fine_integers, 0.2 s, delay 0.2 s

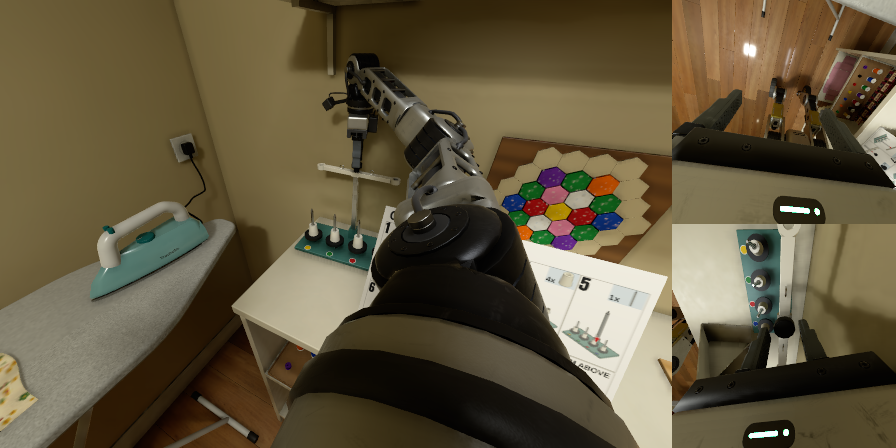R 292 -703 282, 1 0 -100, 23 -97 1, 40. L 341 146 310, 0 0 -100, 0 -100 0, 110. Base. Head -66 35. Camera 76 -80 536, 33 -74 -58, -91 -41 0
29230,-70307,28218,31151,3695,132,4026,34053,14593,31042,-31411,2,4,11000,0,0,0,-11484,6192

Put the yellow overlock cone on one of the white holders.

28872,-67682,31014,31285,1647,1491,6170,34050,14609,31038,-31411,3,9,11000,-10,0,-1,-11463,6189
